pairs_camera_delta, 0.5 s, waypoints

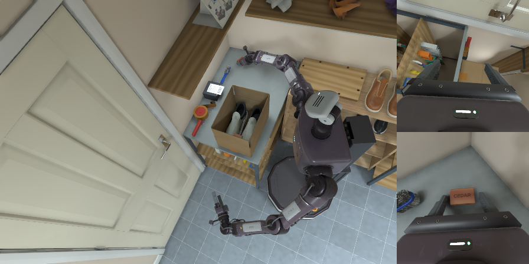R 350 -577 1946, -26 -19 95, 78 -62 9, 77. L 118 411 1565, -26 -82 51, -35 -41 -84, 110. Base. Camera 2394, -23 -41 -88

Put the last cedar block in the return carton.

R: position x=-1 y=-2 z=-2 rotation rx=+0.1 ry=-0.2 rz=+0.1 grip=-28 | L: position x=+0 y=+0 z=+0 rotation rx=+0.1 ry=+0.0 rz=+0.0 | base forward=+0 left=+0 turn_left=+0.0
